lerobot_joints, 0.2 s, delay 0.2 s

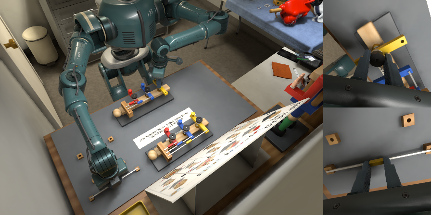R joints 94 35 -115 35 111 -80 -2, 612 -423 901, 1 0 -100, 1 100 0, 25. L joints 99 11 -92 108 -82 87 143, 339 -33 967, 1 0 -100, 72 -69 0, 25. Torso joints 365. Base. Camera 895 -431 1699, -48 36 -80, 58 82 2
{"right_j1.pos": 94.3, "right_j2.pos": 34.9, "right_j3.pos": -114.8, "right_j4.pos": 34.8, "right_j5.pos": 110.6, "right_j6.pos": -80.1, "right_j7.pos": -2.2, "right_grip.pos": 23, "left_j1.pos": 99.0, "left_j2.pos": 10.7, "left_j3.pos": -92.0, "left_j4.pos": 108.0, "left_j5.pos": -82.0, "left_j6.pos": 87.1, "left_j7.pos": 143.1, "left_grip.pos": 23, "t1.pos": 365.0, "forward.pos": 0.0, "left.pos": 0.0, "turn_left.pos": 0.0}

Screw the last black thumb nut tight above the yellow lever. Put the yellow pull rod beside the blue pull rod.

{"right_j1.pos": 94.1, "right_j2.pos": 34.9, "right_j3.pos": -114.7, "right_j4.pos": 34.6, "right_j5.pos": 110.7, "right_j6.pos": -80.0, "right_j7.pos": -2.4, "right_grip.pos": 0, "left_j1.pos": 96.8, "left_j2.pos": 10.5, "left_j3.pos": -89.9, "left_j4.pos": 107.7, "left_j5.pos": -83.7, "left_j6.pos": 89.7, "left_j7.pos": 89.0, "left_grip.pos": 0, "t1.pos": 365.0, "forward.pos": 0.1, "left.pos": 0.0, "turn_left.pos": 0.0}
